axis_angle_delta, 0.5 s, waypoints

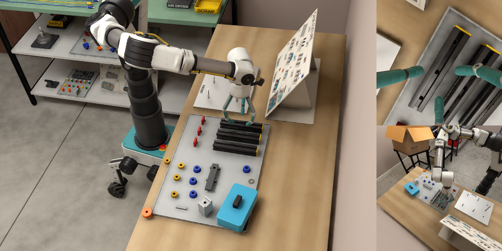R 584 -199 65, 0 0 -100, 15 -99 0, 55, tips 0 -34 200, 29 17 200, -29 17 200. Base. Camera 1020 -1385 1375, -34 60 -72, 91 40 -9

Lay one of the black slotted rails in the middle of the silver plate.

position: 0.2 -0.1 -3.0; gripper: 5.5; thumb: 0.0 0.0 0.0; index: 0.0 0.0 0.0; middle: 0.0 0.0 0.0
base: 0.0 0.0 0.0
